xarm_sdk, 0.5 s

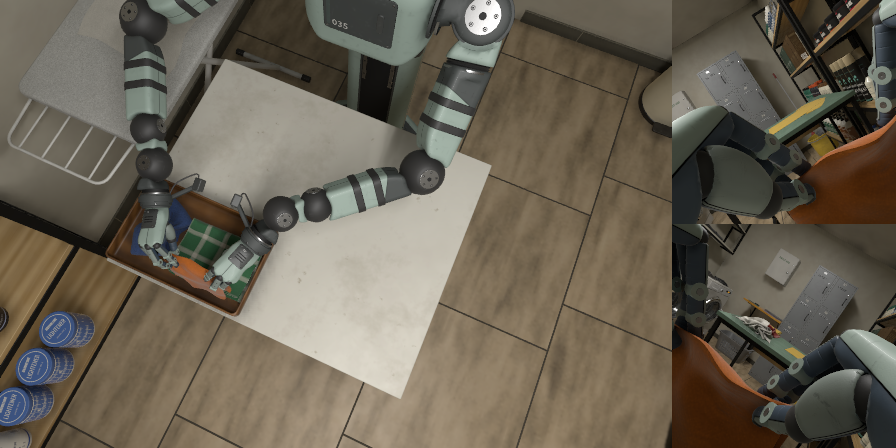R 675 -177 128, 47 44 -76, 81 12 57, 2, tips 13 29 106, 19 42 106, 5 44 106, -9 37 46. L 675 -86 131, 52 -41 -75, -82 3 -58, 1, tips 12 -28 106, 20 -42 106, 1 -42 106, -9 -36 47. Base. Camera 699 209 1065, -24 -11 -96, -41 91 -1
right.set_servo_cartesian([675.2, -177.3, 127.5, 143.2, -17.4, 111.3])
right.set_gripper_position(17)
right.move_thumb(12.5, 28.9, 105.5)
right.move_index(19.4, 42.3, 105.6)
right.move_middle(4.5, 43.9, 106.3)
right.move_ring(-8.8, 36.5, 46.4)
left.set_servo_cartesian([675.4, -85.6, 131.0, -142.5, -18.5, -106.1])
left.set_gripper_position(11)
left.move_thumb(11.8, -28.3, 105.7)
left.move_index(20.4, -42.1, 105.6)
left.move_middle(1.3, -41.7, 106.0)
left.move_ring(-8.5, -36.2, 47.0)
base.move(0.0, 0.0, 0.0)

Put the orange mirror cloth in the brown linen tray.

right.set_servo_cartesian([636.4, -176.4, 105.4, 148.3, -18.4, 109.7])
right.set_gripper_position(0)
right.move_thumb(15.1, 51.9, 96.9)
right.move_index(16.9, 31.7, 101.1)
right.move_middle(4.7, 32.5, 99.9)
right.move_ring(-9.1, 35.7, 47.1)
left.set_servo_cartesian([637.2, -84.4, 109.2, -147.4, -19.5, -104.5])
left.set_gripper_position(0)
left.move_thumb(14.6, -51.7, 97.1)
left.move_index(16.9, -31.2, 100.7)
left.move_middle(4.5, -32.1, 100.0)
left.move_ring(-8.5, -35.8, 46.6)
